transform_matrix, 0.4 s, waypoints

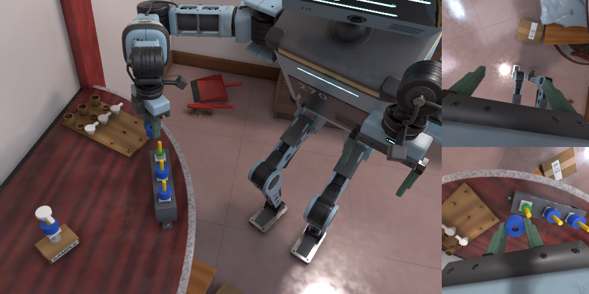R 494 -323 154, 1 0 -100, 20 98 0, 33. L 380 206 297, 0 0 -100, 0 -100 0, 110. Base. Camera 961 229 805, -59 -40 -70, -63 77 9
right matrix: -0.979 0.202 0.005 0.494 0.202 0.979 -0.004 -0.323 -0.006 -0.003 -1.000 0.154; gripper: 0.033
left matrix: 1.000 0.000 -0.001 0.380 0.000 -1.000 0.000 0.206 -0.001 0.000 -1.000 0.297; gripper: 0.110
base: 0.000 0.000 0.000

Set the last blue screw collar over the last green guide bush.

right matrix: -0.951 -0.310 0.006 0.495 -0.310 0.951 -0.003 -0.298 -0.005 -0.004 -1.000 0.155; gripper: 0.028
left matrix: 1.000 0.000 0.000 0.380 0.000 -1.000 0.000 0.206 0.000 0.000 -1.000 0.297
